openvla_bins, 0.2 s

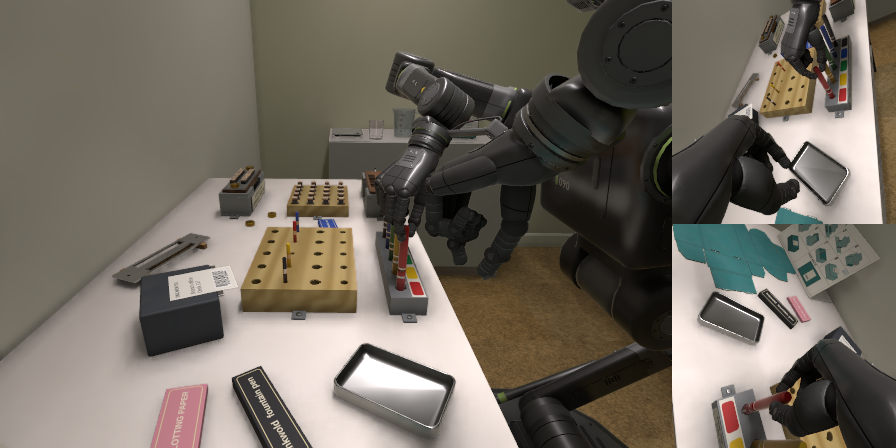R 117 14 635, -1 92 39, -72 26 -64, 2, tips 15 34 124, 16 58 125, 7 44 67, -10 40 59, -21 40 54. L 138 35 382, -1 92 39, 57 32 -75, 6, tips 15 -32 124, 15 -61 125, 6 -44 74, -10 -40 66, -21 -39 60. Base. Camera 402, 1 -92 -39

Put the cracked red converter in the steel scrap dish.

128 128 128 128 107 120 0 128 128 128 128 128 128 128 128 127 128 129 127 128 129 127 128 128 128 128 128 128 16 128 128 128 128 128 128 128 128 128 128 128 128 128 128 128 128 128 128
